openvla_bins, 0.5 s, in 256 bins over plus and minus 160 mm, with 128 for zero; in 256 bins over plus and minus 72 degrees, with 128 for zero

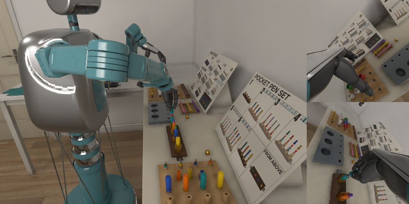R 81 22 880, 14 89 43, 51 -43 74, 3, tips 15 37 124, 24 54 125, 6 55 125. L 4 -214 1158, 7 91 40, -100 7 0, 96, tips 15 12 123, 21 -106 124, 4 -106 125. Base. Camera 492, -7 -91 -40

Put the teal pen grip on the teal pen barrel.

128 135 131 128 128 128 0 128 128 128 128 128 128 128 128 128 128 128 128 128 128 128 255 128 128 128 128 128 128 128 128 128 128 128 128
